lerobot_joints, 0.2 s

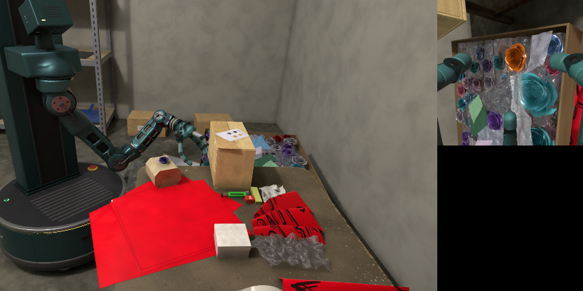R joints -69 28 108 -69 -75 -133, 439 398 448, 72 13 -69, -70 4 -72, 100, tips 0 -58 152, 50 29 152, -51 29 152. Torso joints 43. Camera 1221 -540 1064, -54 73 -42, 78 62 8
{"j1.pos": -68.8, "j2.pos": 28.0, "j3.pos": 107.8, "j4.pos": -68.7, "j5.pos": -75.4, "j6.pos": -132.8, "grip.pos": 67, "thumb_x.pos": 0.0, "thumb_y.pos": -57.6, "thumb_z.pos": 152.4, "index_x.pos": 50.4, "index_y.pos": 29.1, "index_z.pos": 152.4, "middle_x.pos": -50.6, "middle_y.pos": 29.2, "middle_z.pos": 151.9, "t1.pos": 42.8}

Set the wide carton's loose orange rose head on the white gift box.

{"j1.pos": -65.3, "j2.pos": 25.8, "j3.pos": 102.9, "j4.pos": -66.9, "j5.pos": -70.7, "j6.pos": -127.7, "grip.pos": 67, "thumb_x.pos": 0.0, "thumb_y.pos": -57.6, "thumb_z.pos": 152.4, "index_x.pos": 50.6, "index_y.pos": 29.1, "index_z.pos": 152.6, "middle_x.pos": -50.2, "middle_y.pos": 29.1, "middle_z.pos": 152.0, "t1.pos": 42.8}
